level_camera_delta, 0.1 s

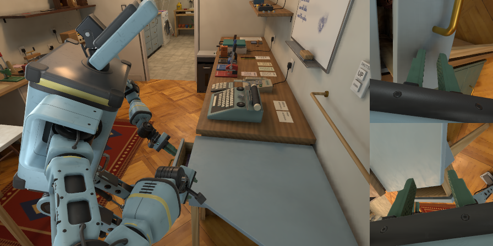R 0 629 524, 28 81 51, -39 58 -72, 50. L -84 786 907, 77 58 -28, -55 82 19, 19. Base. Camera 1459, -2 55 84, 100 4 0

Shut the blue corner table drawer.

R500500500 L514500498500500500501
